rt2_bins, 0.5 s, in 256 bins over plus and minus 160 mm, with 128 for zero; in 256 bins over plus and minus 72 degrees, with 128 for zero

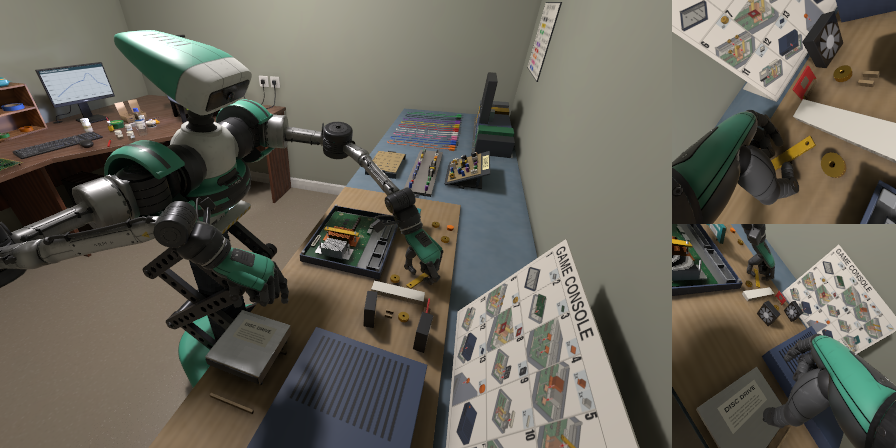R 400 -323 164, 0 0 -100, 91 42 0, 51, tips 15 2 124, 15 92 125, 6 43 74, -10 40 66, -22 39 59. L 680 5 16, 2 1 -100, -86 51 -1, 14, tips 18 -26 107, 17 -67 108, 6 -44 74, -10 -40 66, -22 -39 59. Base. Camera 698 -702 644, -29 78 -55, 94 34 -1

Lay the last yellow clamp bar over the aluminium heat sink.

0 128 128 128 128 128 128 120 128 128 128 128 128 128 128 128 128 128 128 128 128 128 128 128 128 122 128 128 128 217 128 128 128 128 128 128 128 128 128 128 128 128 128 128 128 128 128 128
